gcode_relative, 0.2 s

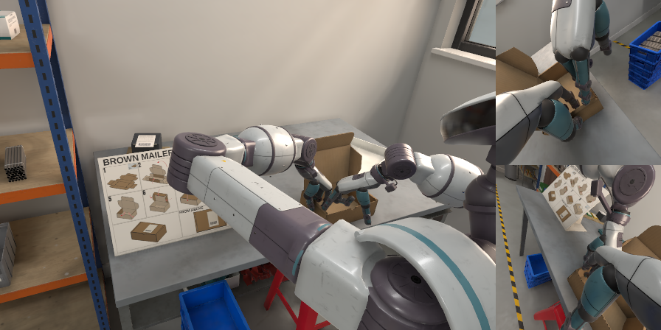R 589 -148 93, -2 -2 -100, 78 63 -3, 86, tips 22 -14 152, 21 132 152, 8 54 93. L 693 -77 55, -1 21 -98, -3 98 21, 0, tips 26 -65 145, 33 -99 156, 5 -53 81. Base. Camera -126 542 800, 79 -35 -51, -38 -92 6

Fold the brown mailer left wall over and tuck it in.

T1 G91 G1 X0.0 Y0.0 Z0.0 A0.0 B0.0 C0.0 S83.3
T1 M100 (index) 0.2 -1.1 -0.1
T2 G91 G1 X1.1 Y-2.7 Z-1.6 A0.2 B0.2 C0.6 S0.0
T2 M100 (thumb) 2.6 -19.3 -9.4
T2 M100 (index) 1.9 21.7 -4.1
T2 M100 (middle) 0.8 -0.4 -6.5
